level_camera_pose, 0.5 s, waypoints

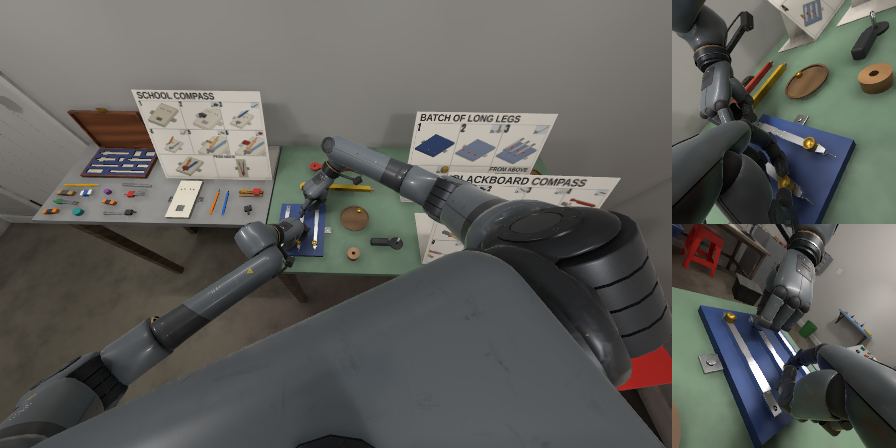R -74 675 440, -12 99 -7, -84 -14 -52, 0, tips 35 77 94, 30 110 121, 6 40 65, -13 38 59. L -125 672 299, -1 100 0, -49 -1 -87, 3, tips 18 -31 106, 25 -58 108, 6 -44 73, -13 -41 64. Base. Head -24 61. Camera 696, 0 88 48, 100 0 0
R482669360488599493416486448000t500500500i500500500m500500500r500500500 L469668325499600500451499413003t500500500i500500500m500500500r500500500 B500500500 E500500

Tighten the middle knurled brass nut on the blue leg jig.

Ri500496501m500499500 L469668325499600500425499434000t500494498i499507498m500500494r500500496
